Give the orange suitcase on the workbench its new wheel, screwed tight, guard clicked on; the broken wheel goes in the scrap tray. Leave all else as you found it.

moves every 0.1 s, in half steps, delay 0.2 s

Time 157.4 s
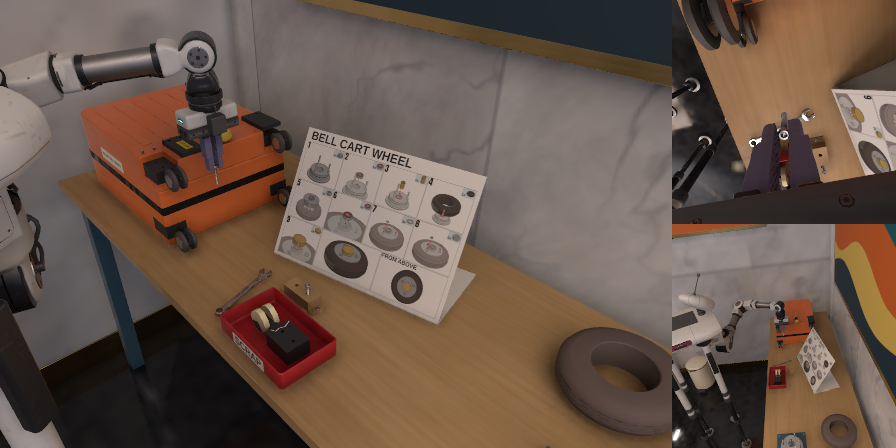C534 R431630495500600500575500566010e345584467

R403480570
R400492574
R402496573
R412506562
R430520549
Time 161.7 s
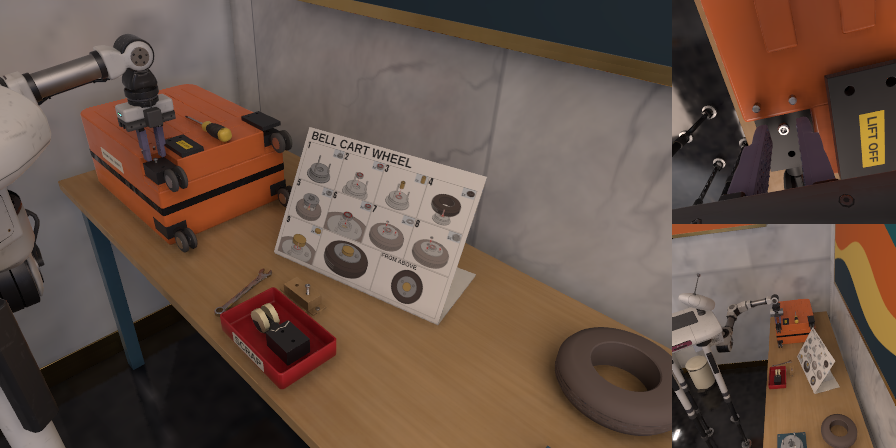C534 R393636523500600500575500566024e327596462

R594502431
R598510427
R597518425
R597526425
R595540429e545506525
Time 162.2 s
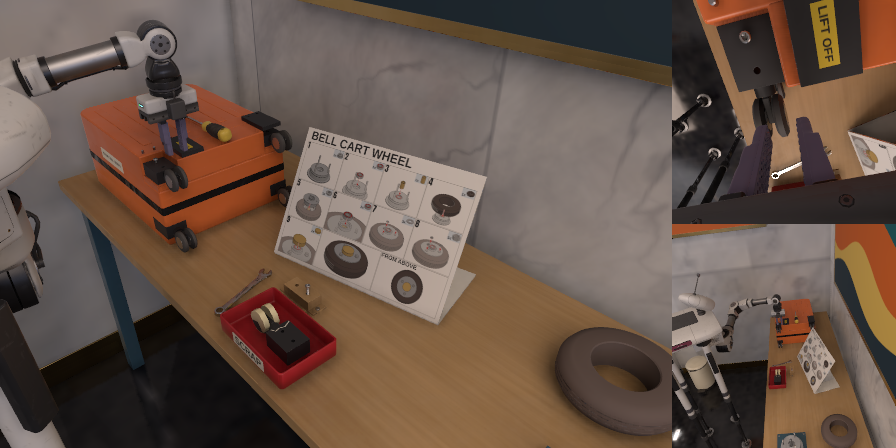C534 R412630509500600501575500566024e334588463

R592548432e549514528
R588556434e554518530
R588558434
R588556434
R588556434
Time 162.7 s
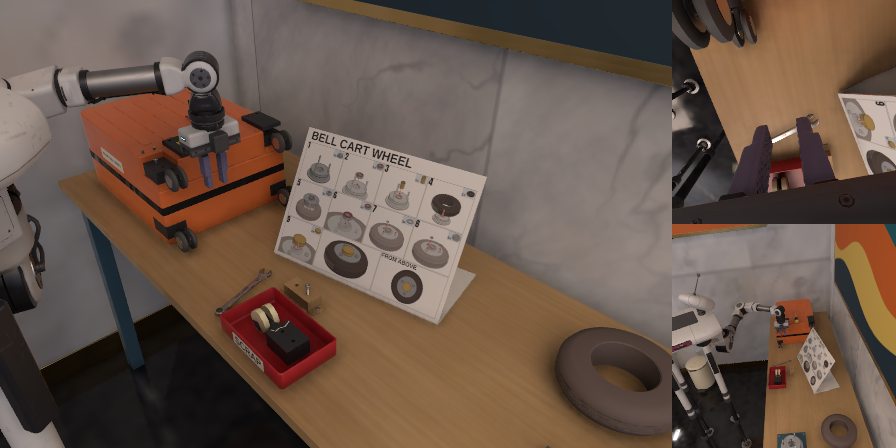C534 R435641491500600500575500566024e346590469

R588556434
R590558433
R588556434
R588556434e594528516
R588556434
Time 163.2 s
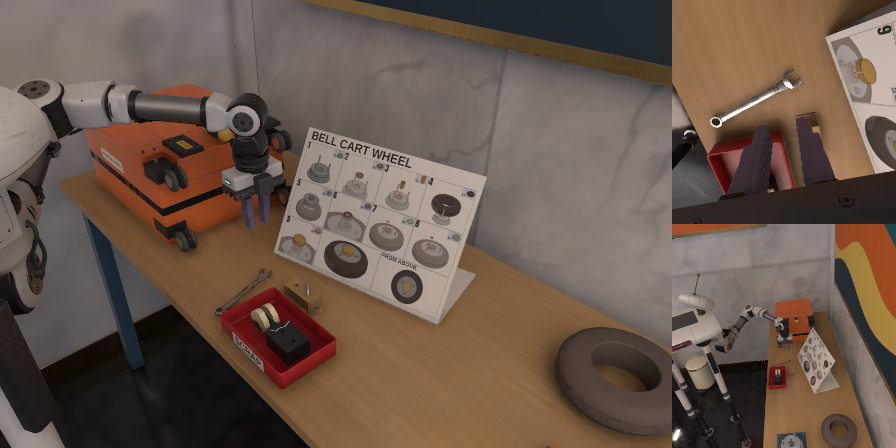C534 R458656474500600500575500566024e364592476

R587558437
R575566444
R559574457
R533570476
R511552490500500500476
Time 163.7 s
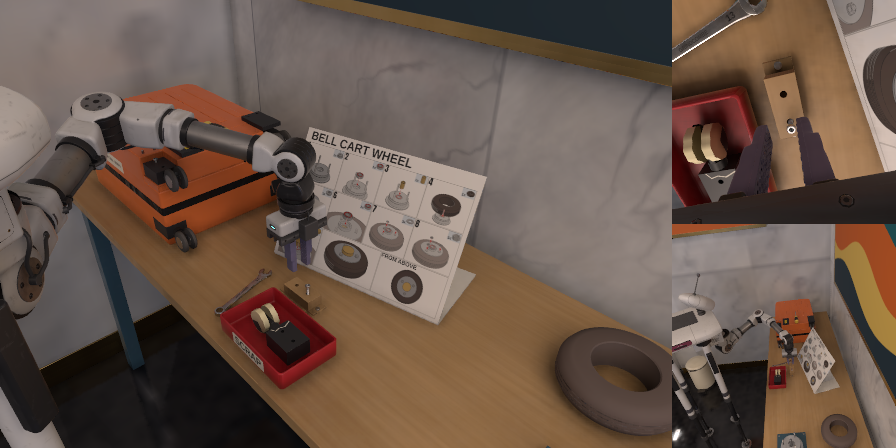C534 R478671458500600500575500566024e388599478

R500528500
R498510501
hold
hold
hold
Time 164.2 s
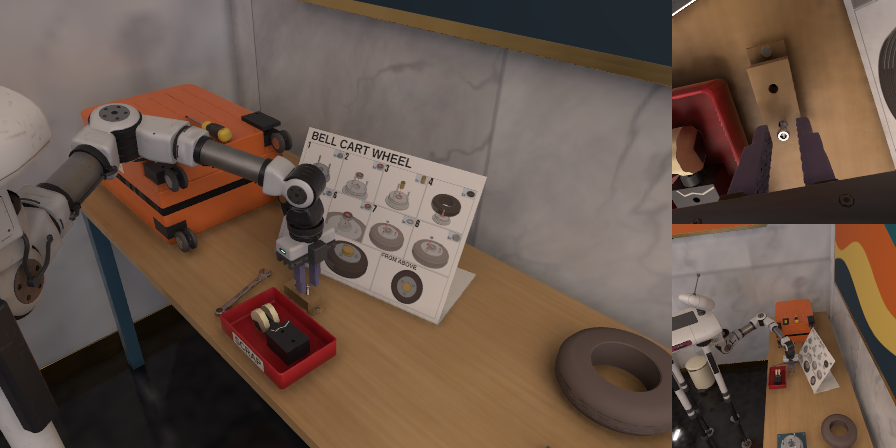C534 R481680456500600500575500566021e394605478

hold
hold
R500466500
R498432501
R489406510
R474404519
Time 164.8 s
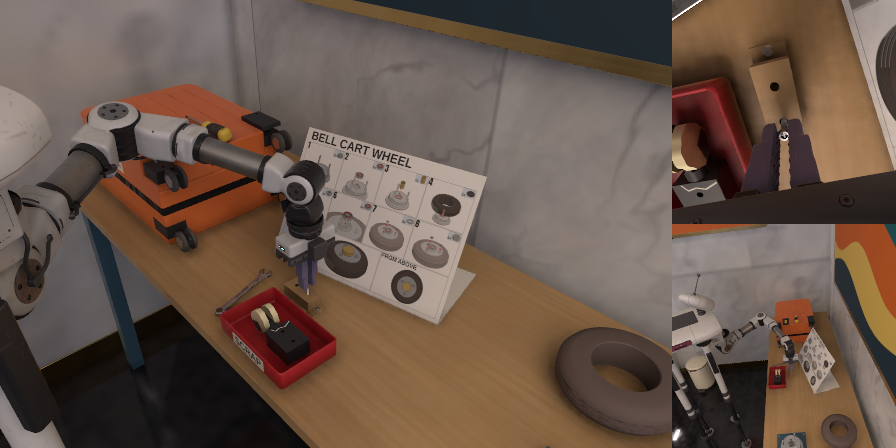C534 R481676456500600500575500566010e394604478

R449414537
R425430553e411474500
R413440563
R409442565
R411440564
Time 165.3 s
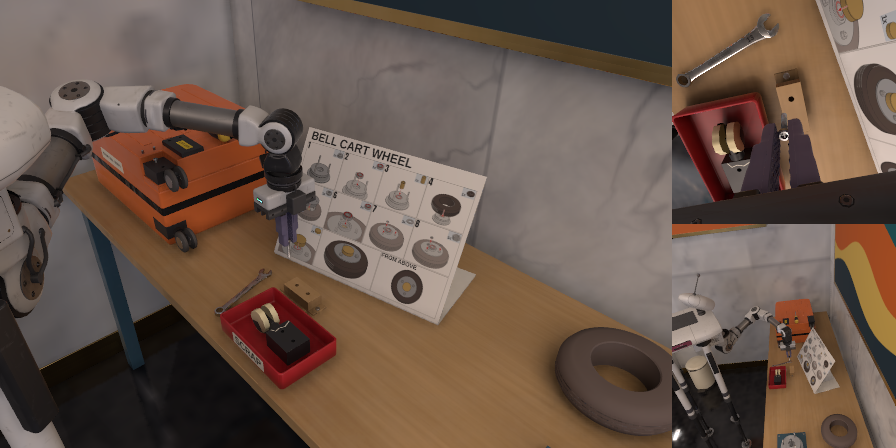C534 R469656465500600500575500566010e381593477

R411442564500500500500
R412442566
R411442564
R411440564e430492478
R411440564
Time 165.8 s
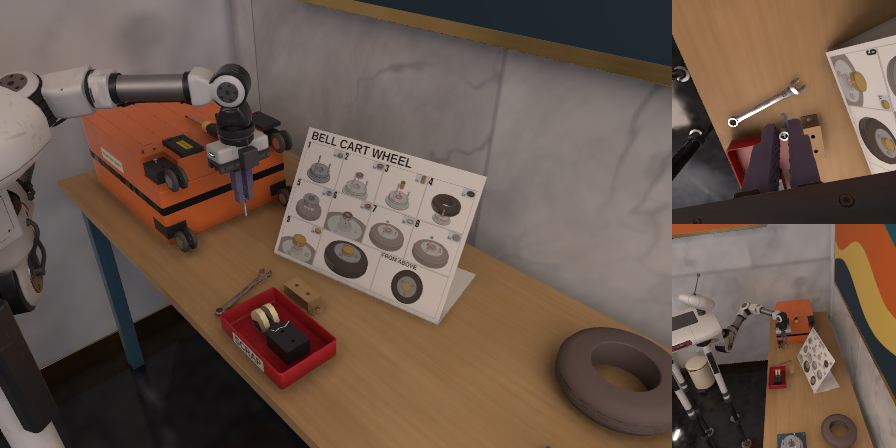C534 R447641481501600500575499566010e358588473

R412442566
R412444566
R410450567
R405460567
R403474570
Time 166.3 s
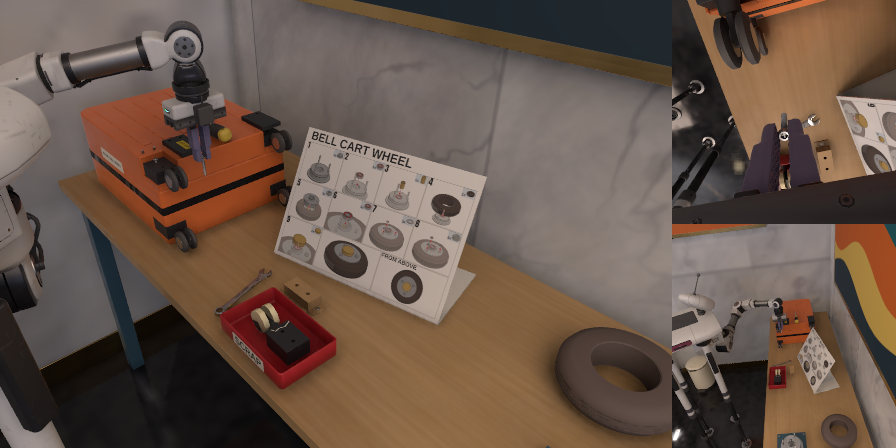C534 R425626498500600500575500566010e342586467

R403488570
R415504563e469520490
R433518549
R461540530
R485554509
